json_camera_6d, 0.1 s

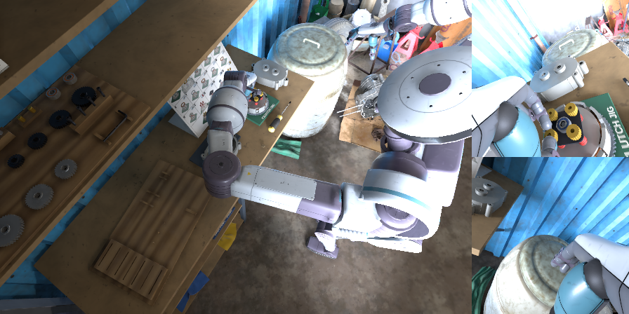R 613 -531 1368, 6 43 90, -68 -64 35, 119, tips 21 -14 152, 30 130 154, 6 130 155. L 63 -303 1351, 4 43 90, -31 87 -39, 4, tips 25 -41 133, 27 -75 135, 9 -56 80. Base. Camera 1185, -5 -43 -90
{"right": {"position": [0.613, -0.531, 1.368], "rotation": [-0.729, 0.634, -0.258, -0.683, -0.641, 0.351], "gripper": 0.119, "thumb": [0.021, -0.014, 0.152], "index": [0.030, 0.130, 0.154], "middle": [0.006, 0.130, 0.155]}, "left": {"position": [0.063, -0.303, 1.351], "rotation": [0.951, 0.261, -0.165, -0.306, 0.867, -0.394], "gripper": 0.004, "thumb": [0.025, -0.041, 0.133], "index": [0.027, -0.075, 0.135], "middle": [0.009, -0.056, 0.080]}, "base": [0.000, 0.000, 0.000]}

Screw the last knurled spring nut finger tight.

{"right": {"position": [0.613, -0.531, 1.368], "rotation": [-0.729, 0.634, -0.258, -0.682, -0.641, 0.351], "gripper": 0.119, "thumb": [0.021, -0.014, 0.152], "index": [0.030, 0.130, 0.154], "middle": [0.006, 0.130, 0.155]}, "left": {"position": [0.064, -0.304, 1.352], "rotation": [0.834, 0.480, -0.274, -0.550, 0.767, -0.331], "gripper": 0.000, "thumb": [0.025, -0.050, 0.129], "index": [0.029, -0.066, 0.131], "middle": [0.009, -0.056, 0.080]}, "base": [0.000, 0.000, 0.000]}
